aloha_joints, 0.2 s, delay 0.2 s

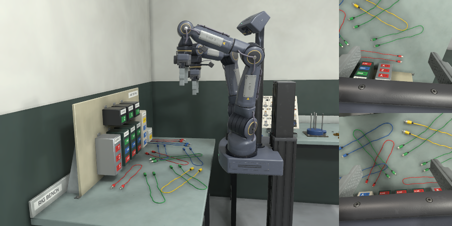R joints -59 22 -5 78 -10 96 54, 305 47 431, 0 0 -100, 0 100 0, 110. L joints 50 -8 43 71 -13 109 -11, 326 343 503, 4 -3 -100, -1 100 -3, 110. Torso joints 517. Base. Camera 142 1599 574, 19 -97 -16, -98 -19 -2
[0.868, -0.134, 0.752, 1.247, -0.234, 1.900, -0.199, 1.00, -1.038, 0.383, -0.095, 1.363, -0.167, 1.683, 0.951, 1.00, 0.517, 0.000, 0.000, 0.000]

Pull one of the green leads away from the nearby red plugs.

[0.638, 0.002, 0.534, 1.362, -0.264, 1.626, -0.126, 1.00, -1.038, 0.383, -0.095, 1.365, -0.167, 1.681, 0.951, 1.00, 0.517, 0.000, 0.000, 0.000]
